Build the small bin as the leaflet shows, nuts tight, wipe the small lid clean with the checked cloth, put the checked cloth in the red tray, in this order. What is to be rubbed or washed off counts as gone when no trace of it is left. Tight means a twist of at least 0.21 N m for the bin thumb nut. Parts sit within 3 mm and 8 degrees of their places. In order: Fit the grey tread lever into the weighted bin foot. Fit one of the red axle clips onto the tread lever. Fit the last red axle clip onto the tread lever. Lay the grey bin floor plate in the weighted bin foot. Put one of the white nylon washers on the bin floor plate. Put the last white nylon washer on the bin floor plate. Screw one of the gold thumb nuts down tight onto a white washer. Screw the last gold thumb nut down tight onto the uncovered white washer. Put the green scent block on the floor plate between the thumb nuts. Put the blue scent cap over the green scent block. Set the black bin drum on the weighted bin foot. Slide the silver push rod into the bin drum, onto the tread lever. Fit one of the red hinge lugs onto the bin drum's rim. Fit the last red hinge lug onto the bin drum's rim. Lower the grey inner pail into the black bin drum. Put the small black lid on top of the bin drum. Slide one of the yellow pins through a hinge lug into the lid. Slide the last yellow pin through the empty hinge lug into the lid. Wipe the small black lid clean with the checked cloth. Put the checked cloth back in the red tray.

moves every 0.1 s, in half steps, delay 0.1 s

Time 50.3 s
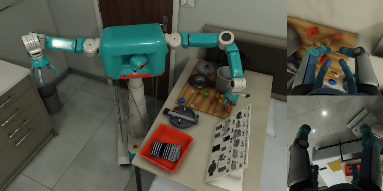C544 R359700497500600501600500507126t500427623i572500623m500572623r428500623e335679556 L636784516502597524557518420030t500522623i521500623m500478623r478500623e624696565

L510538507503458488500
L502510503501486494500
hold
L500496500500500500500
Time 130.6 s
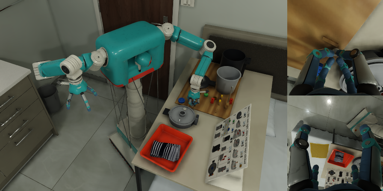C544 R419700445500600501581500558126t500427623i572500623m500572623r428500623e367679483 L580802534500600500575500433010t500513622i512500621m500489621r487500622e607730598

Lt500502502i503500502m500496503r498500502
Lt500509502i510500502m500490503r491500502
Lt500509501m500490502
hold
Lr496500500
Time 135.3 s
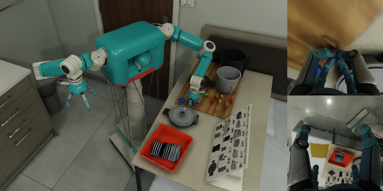C544 R419700445500600501581500558126t500427623i572500623m500572623r428500623e368679483 L580803534500600499581499441008t500511623i512500621m500490622r488500621e607731598

hold
hold
L495470494500506500500e505478491
L489444487500512500500
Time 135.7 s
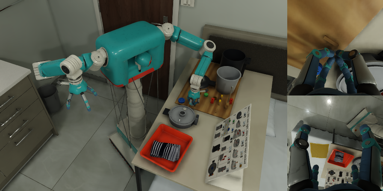C544 R419700445500600501581500558126t500427623i572500623m500572623r428500623e368679483 L580802534500600499581499441008t500511623i512500620m500490622r489500620e607731598

L475438466500518500500
L457446446500522500500
L449460431500524500500
L445476425500524500500
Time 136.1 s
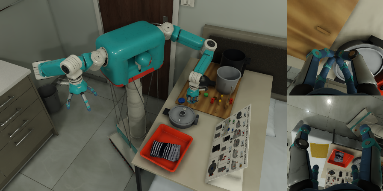C544 R419700445500600501581500558126t500427623i572500623m500572623r428500623e367679483 L575791527500600499573499432008t500511623i512500620m500490622r489500620e607725590

L443488425500522498500
L442494423498522498500
L444500423498522500500
L445504425500522500500
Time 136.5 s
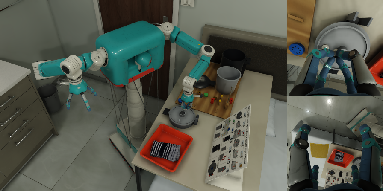C544 R419700445500600501581500558126t500427623i572500623m500572623r428500623e367679483 L563788510501600499560499420008t500511623i512500620m500490622r489500620e598725572

L454510438500524498500
L463514453498524498500
L480510476498514500500
L493502493
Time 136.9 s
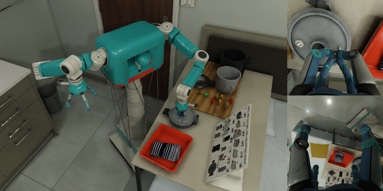C544 R419700445500600501581500558126t500427623i572500623m500572623r428500623e367679483 L553790496501600499545499411008t500511623i512500620m500490622r489500620e586726559

L500498500498500500500
L500498502
hold
hold
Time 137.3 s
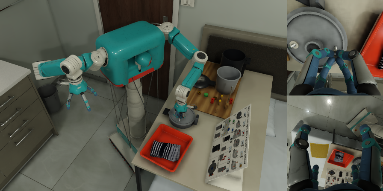C544 R419700445500600501581500558126t500427623i572500623m500572623r428500623e367679483 L552791494500600498543498410008t500511623i512500620m500490622r489500620e585726558

L500502500
L500508500502500498500
L500510500
L500508500
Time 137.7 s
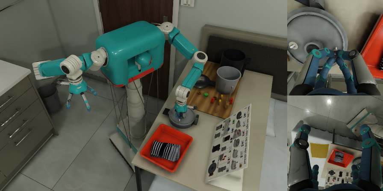C544 R419700445500600501581500558126t500427623i572500623m500572623r428500623e367679483 L552792494501600499543499410008t500511623i512500620m500490622r489500620e584727558

L498508502
L498508502
hold
L500500500
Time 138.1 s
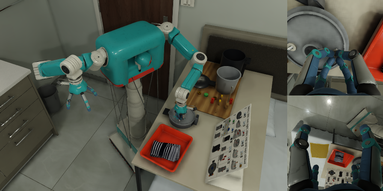C544 R419700445500600501581500558126t500427623i572500623m500572623r428500623e367679483 L552795494501600499543499410008t500511623i512500620m500490622r489500620e583728558

hold
hold
L500510502
L500522502
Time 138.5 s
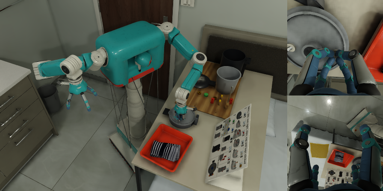C544 R419700445500600501581500558126t500427623i572500623m500572623r428500623e367679483 L552795494501600499543499410008t500511623i512500620m500490622r489500620e583728558

L500516502
hold
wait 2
Lt500500499i502500501m500500499r498500501
Lt500506500i506500502m500494501r493500502
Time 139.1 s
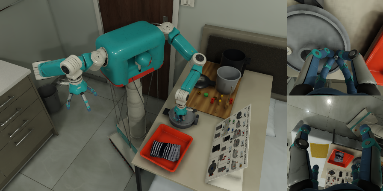C544 R419700445500600501581500558126t500427623i572500623m500572623r428500623e367679483 L552798494501600499543499410008t500512623i512500621m500490622r489500620e583730558

Lt500509501i509500503m500489502r490500503
Lt500509501i508500502m500489502
L498498500
Lt500502500
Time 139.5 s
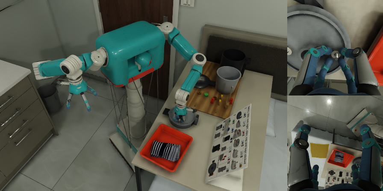C544 R419700445500600501581500558126t500427623i572500623m500572623r428500623e367679483 L553798494501600499543499410026t500520623i520500623m500481623r480500623e583730558

hold
L498496502
L498484502
L500470500
L500464500
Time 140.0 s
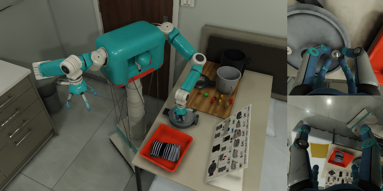C544 R419700445500600501581500558126t500427623i572500623m500572623r428500623e367679483 L552797495501600499543499410029t500521623i521500623m500479623r479500623e583729558

L500468502
L500478502
hold
hold
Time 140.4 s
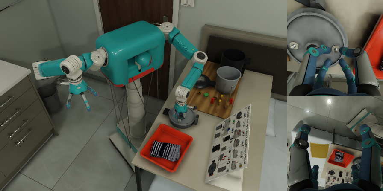C544 R419700445500600501581500558126t500427623i572500623m500572623r428500623e367679483 L552791494501600499543499410029t500521623i521500623m500479623r479500623e584726558

hold
L514490525500502500500t500507500i507500500m500493500r492500500
L533482551500504500500
L549484574500504500500t500506500
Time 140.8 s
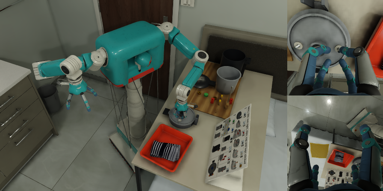C544 R419700445500600501581500558126t500427623i572500623m500572623r428500623e367679483 L555790498501600499542499409035t500524623i524500623m500476623r476500623e586726560

L554490585500504500500
L557496589500504502500i502500500
L557498589500504502500
L557500591502504500500
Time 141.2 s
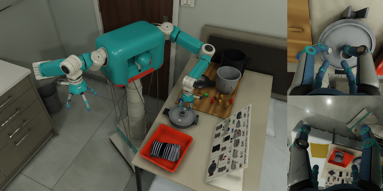C544 R419700445500600501581500558126t500427623i572500623m500572623r428500623e367679483 L566789516501600499539499408043t500528623i528500623m500472623r471500623e600724576

L557502591502504500500
L557502589500504500500
L559504589500504500500
L559506589502504502500
